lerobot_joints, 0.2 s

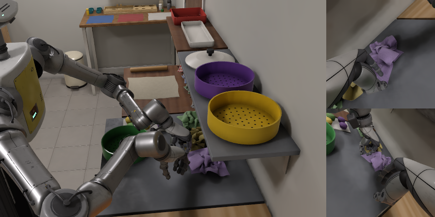R joints 48 61 -61 120 51 -53 33, 610 -181 103, 0 0 -100, 77 64 0, 30, tips 15 28 134, 25 74 135, 6 74 135, -11 74 131. L joints 48 26 -63 96 21 -74 64, 670 15 24, 0 0 -100, -98 20 0, 7, tips 16 -34 134, 17 -67 135, 7 -47 80, -11 -44 72. Torso joints 735. Base. Camera 524 -1027 919, 6 84 -54, 100 -9 -3
{"right_j1.pos": 48.1, "right_j2.pos": 61.0, "right_j3.pos": -61.3, "right_j4.pos": 119.6, "right_j5.pos": 50.8, "right_j6.pos": -53.1, "right_j7.pos": 33.1, "right_grip.pos": 29, "right_thumb_x.pos": 14.8, "right_thumb_y.pos": 27.6, "right_thumb_z.pos": 134.2, "right_index_x.pos": 25.1, "right_index_y.pos": 73.9, "right_index_z.pos": 135.3, "right_middle_x.pos": 6.2, "right_middle_y.pos": 74.0, "right_middle_z.pos": 135.2, "right_ring_x.pos": -11.1, "right_ring_y.pos": 74.0, "right_ring_z.pos": 131.3, "left_j1.pos": 47.9, "left_j2.pos": 25.9, "left_j3.pos": -63.3, "left_j4.pos": 95.8, "left_j5.pos": 21.1, "left_j6.pos": -73.6, "left_j7.pos": 63.7, "left_grip.pos": 7, "left_thumb_x.pos": 15.8, "left_thumb_y.pos": -33.7, "left_thumb_z.pos": 134.3, "left_index_x.pos": 16.7, "left_index_y.pos": -67.0, "left_index_z.pos": 135.1, "left_middle_x.pos": 6.7, "left_middle_y.pos": -47.1, "left_middle_z.pos": 80.2, "left_ring_x.pos": -10.7, "left_ring_y.pos": -43.8, "left_ring_z.pos": 71.5, "t1.pos": 734.7, "forward.pos": 0.0, "left.pos": 0.0, "turn_left.pos": 0.0}

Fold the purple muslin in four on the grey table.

{"right_j1.pos": 48.1, "right_j2.pos": 61.0, "right_j3.pos": -61.3, "right_j4.pos": 119.6, "right_j5.pos": 50.7, "right_j6.pos": -53.1, "right_j7.pos": 33.1, "right_grip.pos": 29, "right_thumb_x.pos": 14.9, "right_thumb_y.pos": 27.5, "right_thumb_z.pos": 134.2, "right_index_x.pos": 24.8, "right_index_y.pos": 73.2, "right_index_z.pos": 136.0, "right_middle_x.pos": 6.2, "right_middle_y.pos": 73.2, "right_middle_z.pos": 135.3, "right_ring_x.pos": -11.1, "right_ring_y.pos": 74.0, "right_ring_z.pos": 131.3, "left_j1.pos": 48.9, "left_j2.pos": 25.8, "left_j3.pos": -63.7, "left_j4.pos": 94.4, "left_j5.pos": 22.2, "left_j6.pos": -72.2, "left_j7.pos": 62.7, "left_grip.pos": 10, "left_thumb_x.pos": 15.8, "left_thumb_y.pos": -32.7, "left_thumb_z.pos": 134.3, "left_index_x.pos": 16.7, "left_index_y.pos": -69.0, "left_index_z.pos": 135.1, "left_middle_x.pos": 6.7, "left_middle_y.pos": -47.0, "left_middle_z.pos": 80.2, "left_ring_x.pos": -10.7, "left_ring_y.pos": -43.8, "left_ring_z.pos": 71.7, "t1.pos": 734.7, "forward.pos": -0.1, "left.pos": 0.0, "turn_left.pos": 0.0}
